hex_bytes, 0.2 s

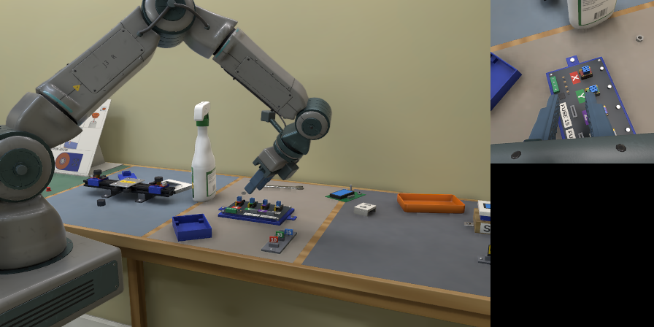R 20 305 1044, -53 75 39, 59 0 81, 30. Base. Camera 382, 0 23 97, 100 1 0

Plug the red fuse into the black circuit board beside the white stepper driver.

78C73B7526CC7A694CBB2800800800
